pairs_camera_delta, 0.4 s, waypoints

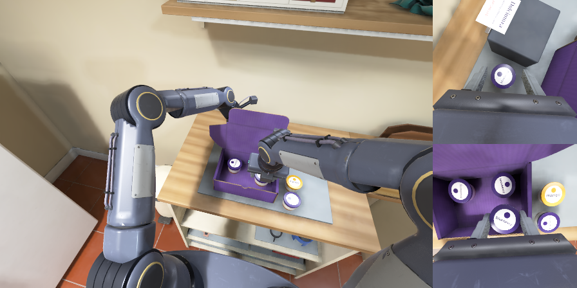R 156 107 650, 6 45 89, 97 18 -16, 56. L 136 -42 813, 53 52 67, 11 75 -66, 70. Base. Camera 662, 0 -66 -75

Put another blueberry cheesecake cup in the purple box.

R: position x=+1 y=+33 z=+38 rotation rx=+0.1 ry=+0.0 rz=+0.0 grip=-3 | L: position x=+0 y=+22 z=+24 rotation rx=+0.4 ry=+0.3 rz=+0.3 | base forward=+0 left=+0 turn_left=+0.0
